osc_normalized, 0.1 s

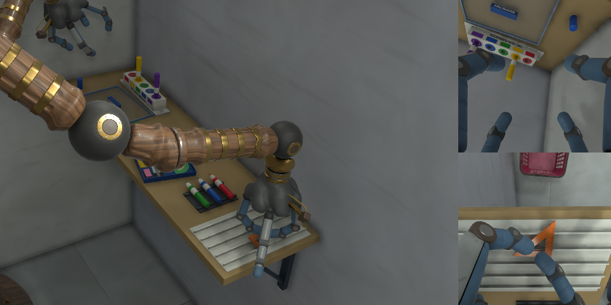R 799 -415 794, 0 0 -100, -80 60 0, 9, tips 0 -15 163, 146 0 158, 0 14 163, -140 0 163. L 592 393 974, 56 17 -81, -82 26 -51, 115, tips 0 67 179, 67 0 179, 0 -67 179, -67 0 179. Camera 152 -1278 1770, 42 70 -57, 89 -44 11

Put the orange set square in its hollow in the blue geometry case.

[-0.001, -0.001, -0.033, 0.001, 0.001, -0.010, 0.90, 0.000, 0.000, 0.000, 0.000, 0.000, 0.000, 0.000, 0.000, 0.000, 0.000, 0.000, 0.000, 0.000, 0.000, 0.000, 0.000, 0.000, 0.000, -0.18, 0.000, 0.000, 0.000, 0.000, 0.000, 0.000, 0.000, 0.000, 0.000, 0.000, 0.000, 0.000]
